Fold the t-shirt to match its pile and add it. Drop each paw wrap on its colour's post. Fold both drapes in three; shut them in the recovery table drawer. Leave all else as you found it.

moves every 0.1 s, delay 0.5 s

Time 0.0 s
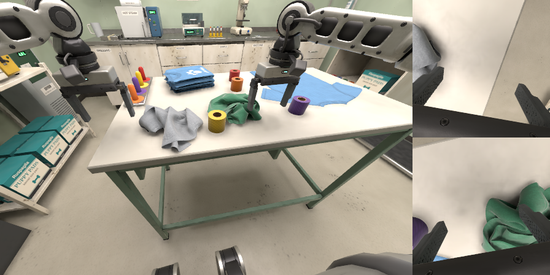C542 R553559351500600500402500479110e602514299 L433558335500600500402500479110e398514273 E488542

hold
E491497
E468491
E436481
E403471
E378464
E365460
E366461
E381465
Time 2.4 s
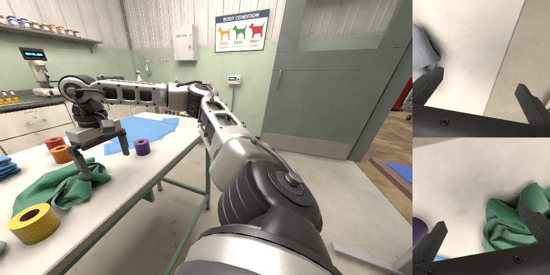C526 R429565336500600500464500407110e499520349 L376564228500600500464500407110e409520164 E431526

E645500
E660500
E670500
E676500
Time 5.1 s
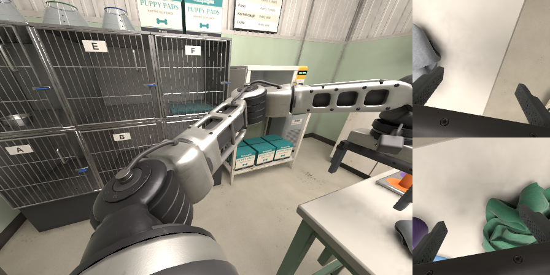C526 R630565196500600500464500593110e587520140 L596564312500600500464500593110e529520337 E569526

R500478500e500479500 L500478500e500479500
R500479500e500480500 L500479500e500480500
R500481500e500480500 L500481500e500480500
R500480500e500480500 L500480500e500480500
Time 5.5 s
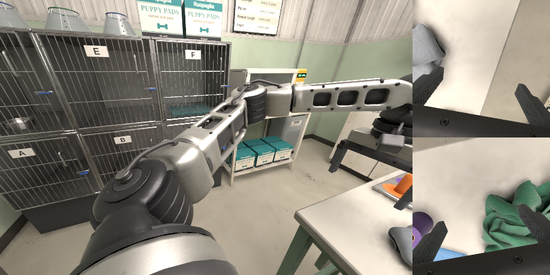C526 R630565196500600500464500593110e587520140 L596563312500600500464500593110e529520337 E569526

R500479500e500480500 L500480500e500480500
R500480500e500480500 L500480500e500480500
R500482500e500481500 L500481500e500481500
R500482500e500481500 L500482500e500481500
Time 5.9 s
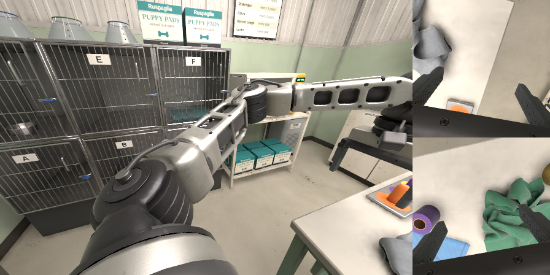C526 R630564196500600500464500593110e587520140 L596562312500600500464500593110e529519337 E569526

R500482500e500481500 L500482500e500481500
R500482500e500481500 L500482500e500481500
R500482500e500482500 L500482500e500482500
R500482500e500482500 L500482500e500482500
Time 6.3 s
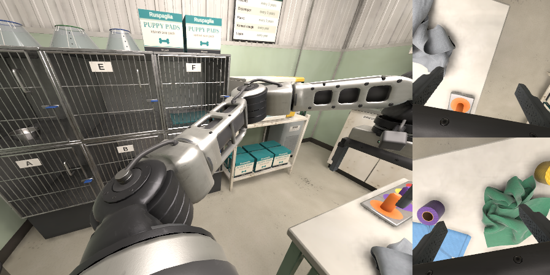C526 R630563196500600500464500593110e587519140 L596562312500600500464500593110e529519337 E569526

R500480500e500481500 L500480500e500481500
R500479500e500480500 L500480500e500480500
R500480500e500480500 L500480500e500480500
R500482500e500481500 L500481500e500481500
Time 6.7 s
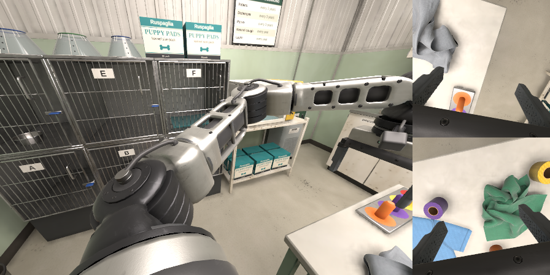C526 R630564196500600500464500593110e587519140 L596562312500600500464500593110e529519337 E569526

R500483500e500482500 L500482500e500482500
R500482500e500482500 L500482500e500482500
R500482500e500482500 L500483500e500482500
R500482500e500482500 L500482500e500482500
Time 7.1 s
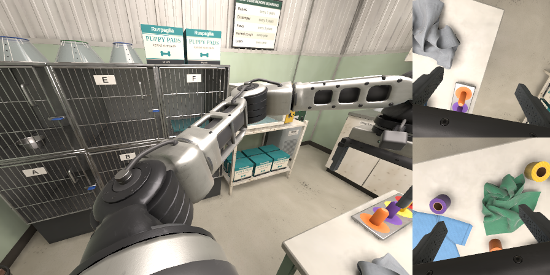C526 R630563196500600500464500593110e587519140 L596562312500600500464500593110e529519337 E569526

R500483500e500482500 L500483500e500482501
R500485500e500482499 L500485500e500482501
R500490500e500486499 L500490500e500486501
R500495500 L500495500
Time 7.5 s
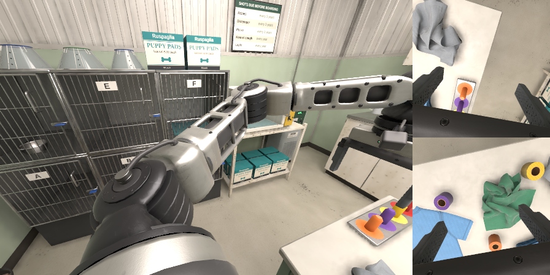C526 R630563196500600500464500593110e587519140 L596562312500600500464500593110e529519337 E569526

hold
hold
hold
L500499500
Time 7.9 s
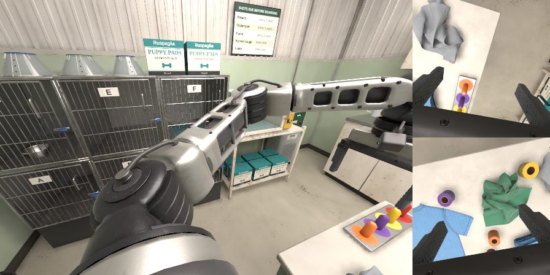C526 R630564196500600500464500593110e587520140 L596563312500600500464500593110e529520337 E569526

hold
E493501
E474503
E446507
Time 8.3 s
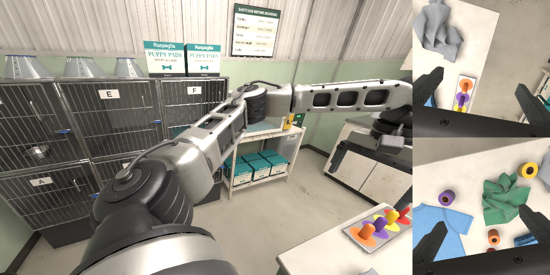C526 R630565196500600500464500593110e587520140 L596564312500600500464500593110e529520337 E569526

E415512
E387516
E364519
E348522
E339523
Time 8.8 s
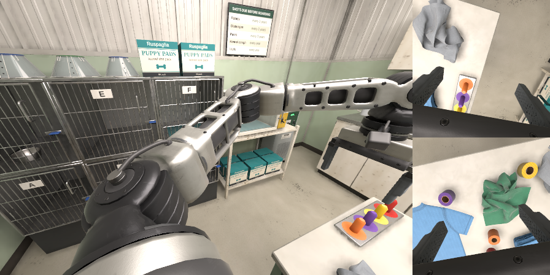C526 R631565204500600500459500591110e592520145 L590564317500600500458500591110e522520338 E565526

E338523
E346522
E363519
E386516
